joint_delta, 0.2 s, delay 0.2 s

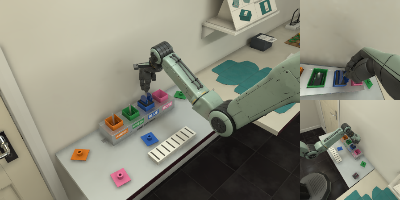R joints 6 25 91 -9 -82 25, 728 -72 174, 2 10 -99, 87 -49 -3, 0, tips 20 48 148, 31 65 150, 8 63 149, -13 49 73. Torso joints 775. Base. Camera 34 570 843, 57 -54 -62, -71 -70 -4

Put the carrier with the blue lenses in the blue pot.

R508550436519452489500t500501499i499499499m500499499r500500500 B500500500
